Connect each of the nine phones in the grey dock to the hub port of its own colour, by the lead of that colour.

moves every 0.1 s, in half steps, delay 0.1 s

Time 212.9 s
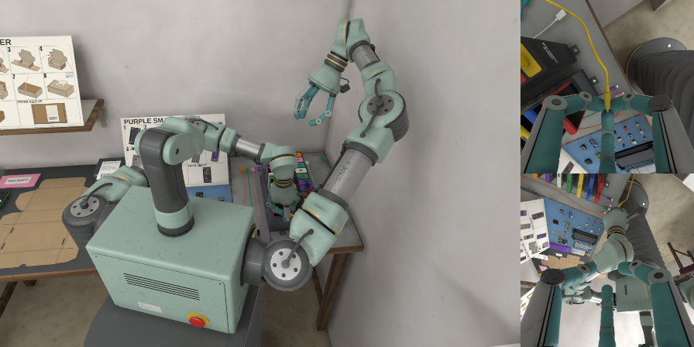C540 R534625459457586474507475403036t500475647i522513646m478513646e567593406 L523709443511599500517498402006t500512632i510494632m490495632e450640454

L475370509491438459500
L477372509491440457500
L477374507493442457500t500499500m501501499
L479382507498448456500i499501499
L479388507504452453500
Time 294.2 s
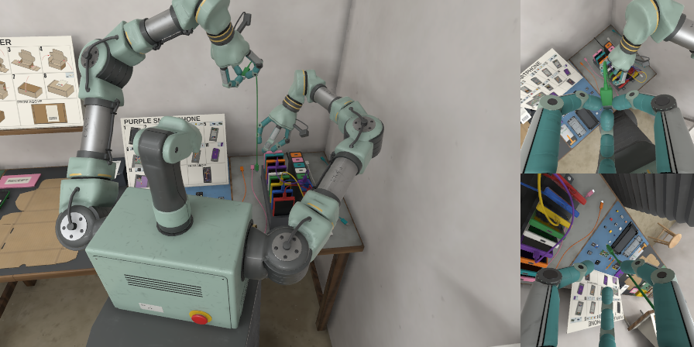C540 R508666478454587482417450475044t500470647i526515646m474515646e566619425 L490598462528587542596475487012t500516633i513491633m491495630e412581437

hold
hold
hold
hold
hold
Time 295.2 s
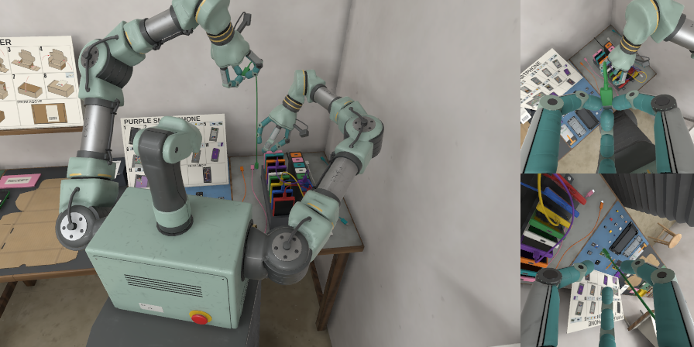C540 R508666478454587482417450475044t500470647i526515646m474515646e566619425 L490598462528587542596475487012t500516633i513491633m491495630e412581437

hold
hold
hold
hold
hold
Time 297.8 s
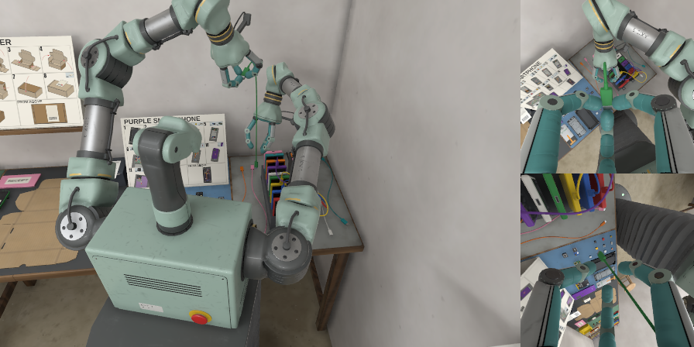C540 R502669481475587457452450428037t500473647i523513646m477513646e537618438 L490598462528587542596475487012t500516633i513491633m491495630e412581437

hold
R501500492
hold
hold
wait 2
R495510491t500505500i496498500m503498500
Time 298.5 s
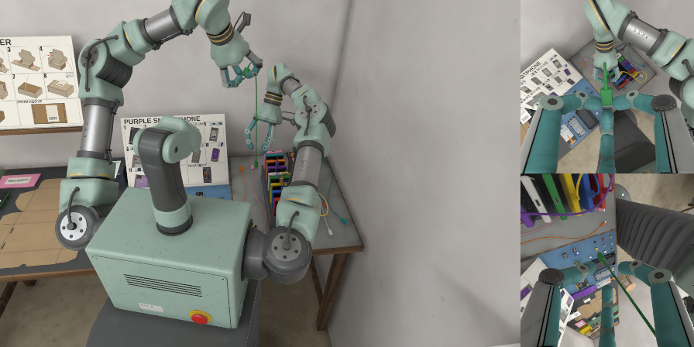C540 R502669480475587457452450428037t500473647i523513646m477513646e537618438 L490598462528587542596475487012t500516633i513491633m491495630e412581437

R492522485
R487540477t500505500
R485550474t500505500i496498500m503498500
R485546476i496498500m503498500
R487536479m503498500
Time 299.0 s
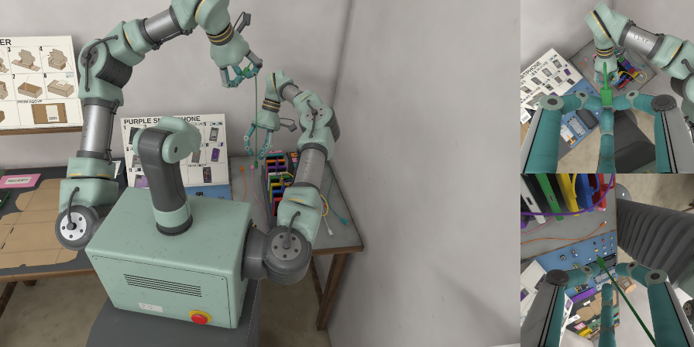C540 R500675478475587456452450428027t500480647i518511646m481511646e541620438 L490598462528587542596475487012t500516633i513491633m491495630e412581437

R492520485i499499500m501500500
Rt500505498i495497498m504498498
Rt500501500i499500500m502499500
Rt500502499i497498499m502498499
Rt500501501i499500501m500500501
Rt500503501i498498501m502499501
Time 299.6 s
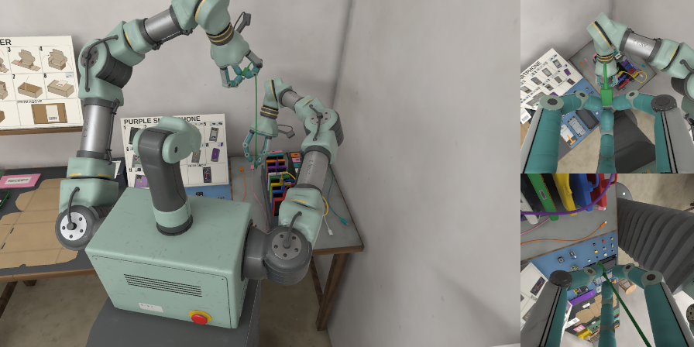C540 R499679476475587457452450428018t500484646i514508646m485509645e544623437 L490598462528587542596475487012t500516633i513491633m491495629e412581437

Rt500503501i498498501
Rt500505500i496498500m503498500
Rt500505500i495498500m504498500
Rt500505500i495498500m504498500
Rt500505500i496497500m504498500
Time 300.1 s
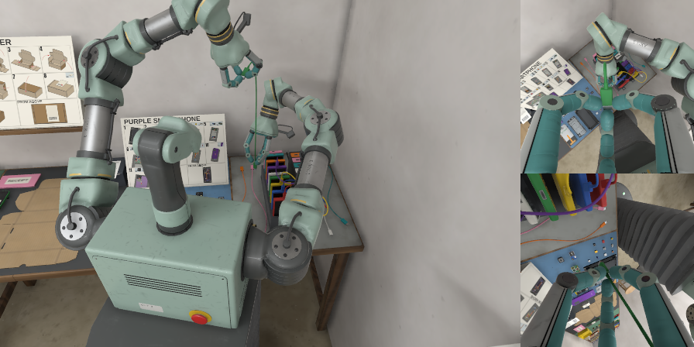C540 R499679476475587457452450428008t500490647i510506647m488507646e544623437 L490598462528587542596475487012t500516633i513491633m491495629e412581437

Rt500505500i496497500m504498500
Rt500506500i495497500m504498500
Rt500506499i494496499m505497499
Rt500506499i493496499m506497499 Lt500495497i496506496m501500500
Ri493495498m506496499 Li495507496m501501500
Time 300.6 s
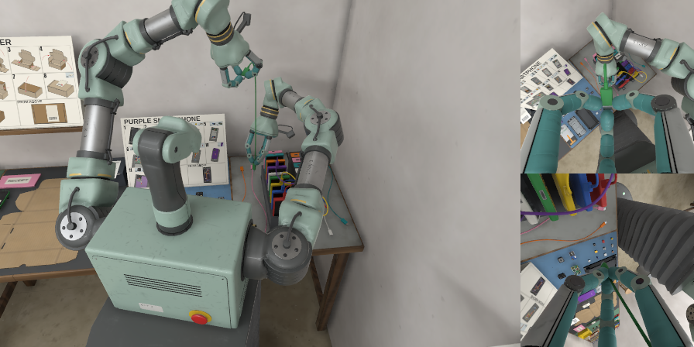C540 R499679476475587457452450428000t500495648i506504649m491505648e544623437 L490598462528587542596475487012t500516633i513491633m491495629e412581437

Rm507496499 Lt500494496i495507495m502501499
Rm508495498 Lt500495497i496506497m500500501
Rt500506497i492495495m507496496 Li497506497m498499501
Rt500510495i487492492m511494493
Rt500514493i482490489m515492490 Li496507496m500500501
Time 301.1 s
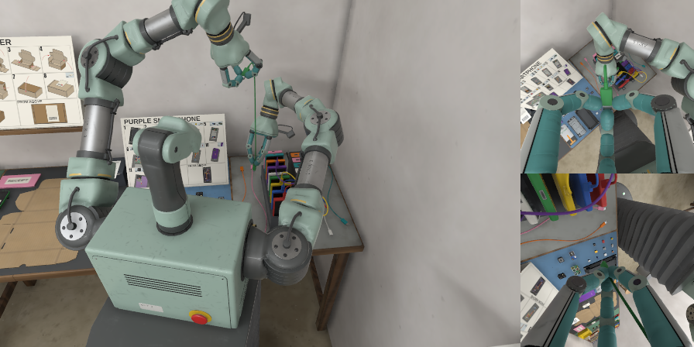C540 R499679476475587457452450428000t500495649i507504650m492505649e544623437 L490598462528587542596475487012t500516633i513491633m492495629e412581437

Rt500514493i482489489m516491490 Lt500494496i495507495m501501499
hold
R500498498
Lt500495497i496507496m500500501
Lt500496497i497506497m499499501
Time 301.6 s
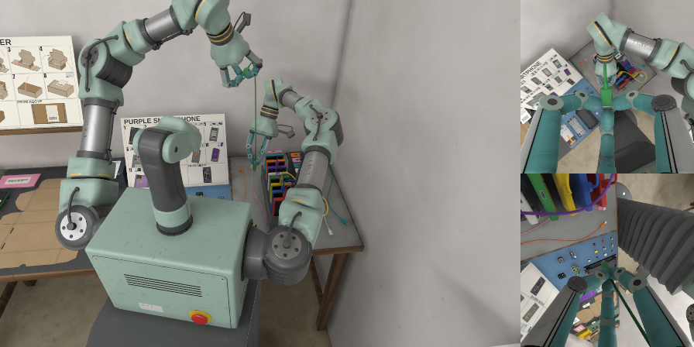C540 R499679476475587457452450428000t500496648i506505650m492505649e544623437 L490598462528587542596475487011t500516633i513491633m492496629e412581437

hold
Lt500495497i496506496m500499500
Li495507496m501500500
Lt500494496i495507495m501501499
hold
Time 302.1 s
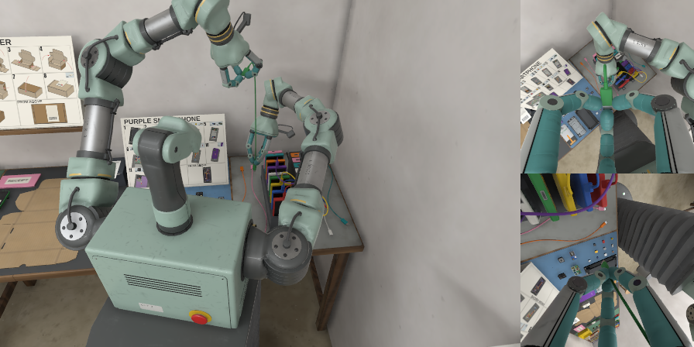C540 R499679476475587457452450428000t500496648i506505650m492505649e543623437 L490598462528587542596475487011t500516633i513491633m492495629e412581437

B500500503
Lt500496497i498506497m498499501 B500498516
B500496534
B501493550
L496498499500500498500t500495497i496506496m500500501 B501493553
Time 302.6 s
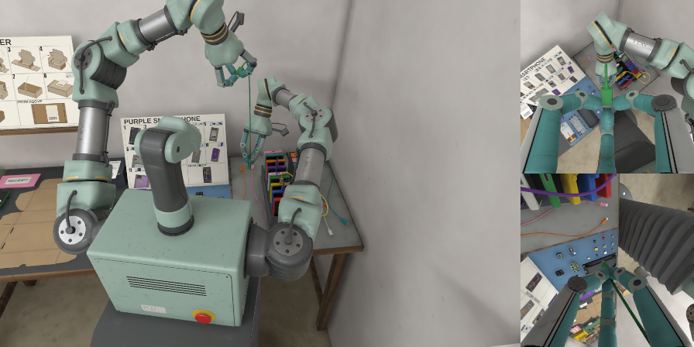C540 R493679478478587455456450425000t500496648i506505650m492505649e540623441 L484598463525587543597475493012t500516633i514492633m491495629e409581434

R498498496 L498498498i496505497m500500501 B501494546
Li495506496m501500500 B500497528
Li494506496m502501499
Li494507495
Lt500494497
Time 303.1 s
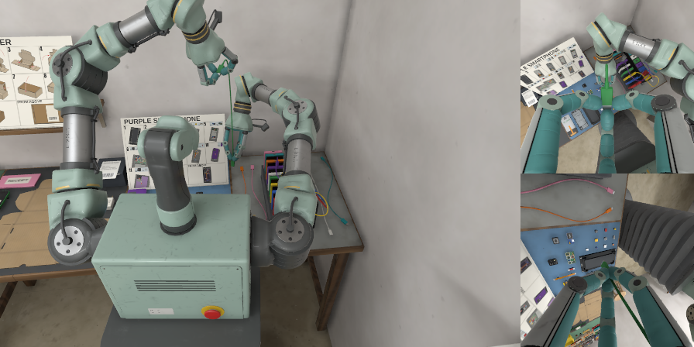C540 R480679481483587453465450421000t500496648i506505650m492505649e530623450 L473599465521586546597475504012t500516633i514491633m492495629e401581427

Lt500495497i496506496m499500500
Lt500496497i497505497m498499501
hold
Lt500496498
hold
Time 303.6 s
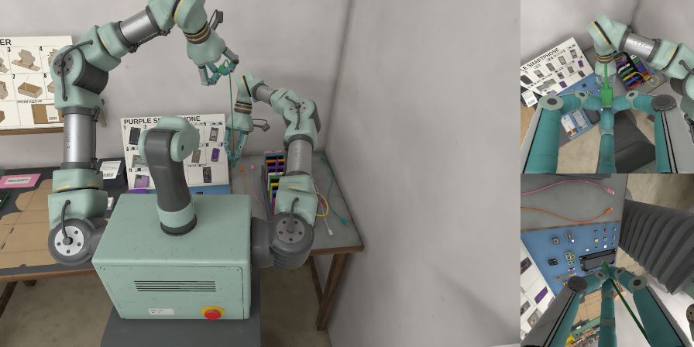C540 R481679481483587453465450421000t500496648i506505650m492505649e531623450 L474598465521586546597475504012t500516633i514491633m491495629e401581427

hold
R514498498502494500500 L501514496504506498500
R532498502506486499500 L504536498507516495500
R565498508512472499500 L508576499513532488500
R595498514518458498500 L512610499518548484500
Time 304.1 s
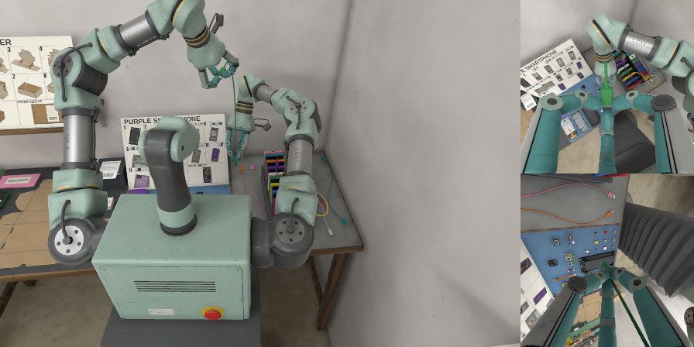C540 R483679481485587454468451419000t500496648i506505650m492505649e531623450 L474601465524585547596474499012t500516633i514491633m491495630e400583429

R619498519522448497500 L516640498523560477500t500496497i496506496
R632502522524442497500 L518652496525566475500t500495497i495506496m501500500e420692583
R636508521524444497500 L517650494525566475500i494507495m502501499
R629518518520448498500 L515634494524560479500t500494496i493507494m503501498
R608538513516462498500 L511600495518544484500t500493496i492508494m503502498
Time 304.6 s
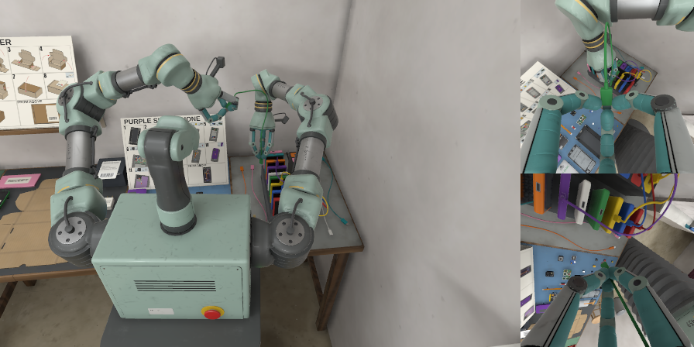C540 R507680486500593464497464407000t500496648i506505650m492505649e541618447 L478628466553573543583464458011t500516633i514491633m492495629e386611443

R586556509510474499500 L507564495511528489500t500493495i491509493m503502498
R555562505 L503532496505514493500t500495497i495508495m500500501
R532556502 Lt500496497i498507497m497498502
R514538500 Lt500496498
hold
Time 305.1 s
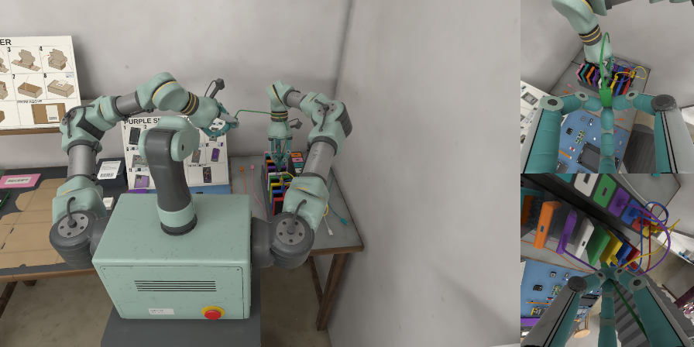C540 R521691489505595470511469405000t500496648i506505650m492505649e550621445 L480639465564566538573462443010t500516633i513491633m493496629e380629446

hold
hold
L500496496
hold
hold
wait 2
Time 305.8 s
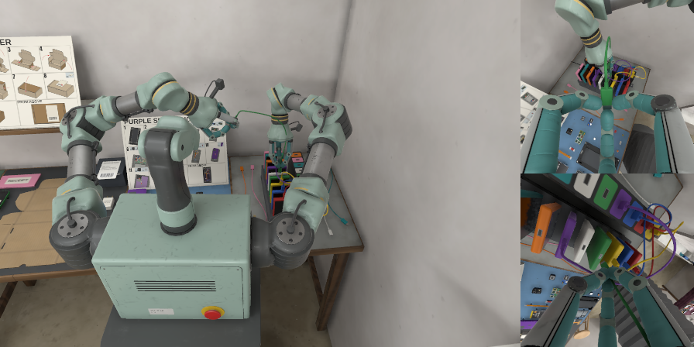C540 R521692489505595470511469405000t500496648i506505650m492505649e550623445 L480639465564566538573462443012t500516633i514491633m491495630e380629446

R498498496502482498500
R495498495502462498500
R493498495502442498500
R493498495501432496500
R491498495503430496500
R494498497503436496500
